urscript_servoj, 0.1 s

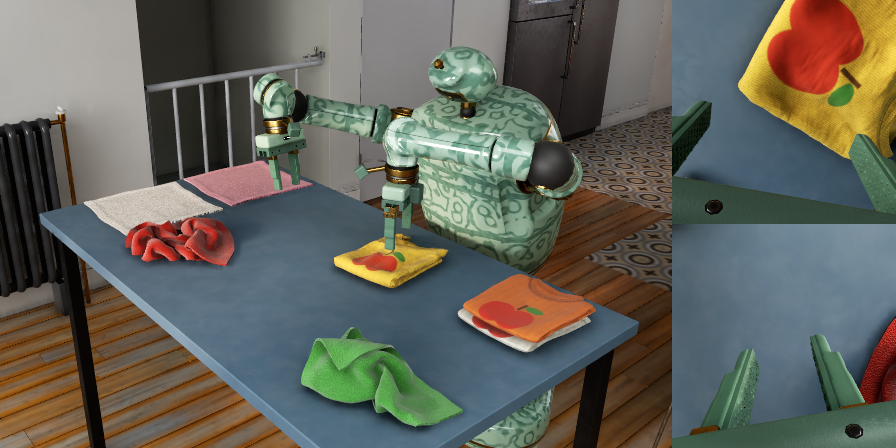R joints 125 41 -80 90 -117 126 97, 581 -193 952, -2 18 -98, 100 4 -1, 42. L joints 137 33 -98 105 -103 109 -26, 522 123 914, 1 -1 -100, -88 -48 0, 110. Torso joints 119. Base. Camera 1545 1132 1553, -59 -70 -40, -77 64 0
servoj([2.1737, 0.7176, -1.3903, 1.5721, -2.0378, 2.2072, 1.6863]) # right
rq_move(157) # right
servoj([2.3842, 0.5752, -1.7137, 1.8390, -1.8030, 1.9070, -0.4512]) # left
rq_move(0) # left
set_torso([0.119])
set_base([0.000, 0.000, 0.0000])

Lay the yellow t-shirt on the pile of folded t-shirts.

servoj([2.1503, 0.6834, -1.3723, 1.5902, -2.0396, 2.1872, 1.7463]) # right
servoj([2.3755, 0.6057, -1.7082, 1.8348, -1.8272, 1.9314, -0.1878]) # left
set_base([0.000, 0.000, 0.0005])
